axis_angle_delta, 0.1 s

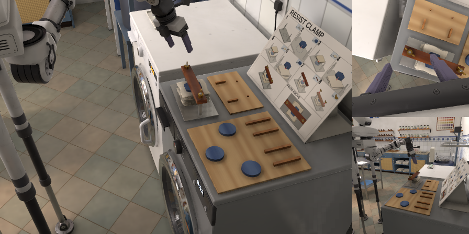R 730 30 188, 35 2 -94, 44 -88 15, 80. Base. Camera 352 -1051 848, 24 72 -65, 94 -33 -2

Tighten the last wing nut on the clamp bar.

position: -1.4 -0.1 2.2; rotation: 0.07 -1.00 0.00 9.9
base: 0.0 0.0 0.0
